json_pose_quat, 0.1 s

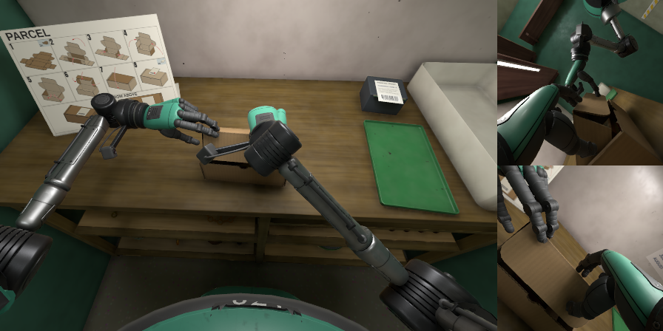R 462 -5 146, 31 -10 -94, 94 17 29, 54, tips 15 11 124, 24 80 126, 7 79 125, -10 40 66, -21 39 60. L 470 136 142, 12 -75 -65, 25 65 -71, 79, tips 15 1 124, 23 -94 125, 6 -92 125, -10 -40 66, -22 -39 59. Base. Head 3 50. Camera 107 4 539, 58 4 -82, 6 -100 0
{"right": {"position": [0.462, -0.005, 0.146], "rotation": [0.154, 0.642, 0.749, 0.063], "gripper": 0.054, "thumb": [0.015, 0.011, 0.124], "index": [0.024, 0.080, 0.126], "middle": [0.007, 0.079, 0.125], "ring": [-0.010, 0.040, 0.066], "little": [-0.021, 0.039, 0.060]}, "left": {"position": [0.470, 0.136, 0.142], "rotation": [0.107, 0.090, 0.903, -0.406], "gripper": 0.079, "thumb": [0.015, 0.001, 0.124], "index": [0.023, -0.094, 0.125], "middle": [0.006, -0.092, 0.125], "ring": [-0.010, -0.040, 0.066], "little": [-0.022, -0.039, 0.059]}, "base": [0.000, 0.000, 0.000], "head": [0.056, 0.879]}

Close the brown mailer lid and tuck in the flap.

{"right": {"position": [0.466, -0.006, 0.138], "rotation": [0.175, 0.639, 0.744, 0.078], "gripper": 0.035, "thumb": [0.016, 0.017, 0.123], "index": [0.024, 0.077, 0.125], "middle": [0.007, 0.077, 0.124], "ring": [-0.010, 0.041, 0.064], "little": [-0.021, 0.039, 0.059]}, "left": {"position": [0.470, 0.136, 0.141], "rotation": [0.107, 0.090, 0.904, -0.405], "gripper": 0.078, "thumb": [0.015, 0.002, 0.124], "middle": [0.006, -0.091, 0.126], "little": [-0.021, -0.039, 0.060]}}
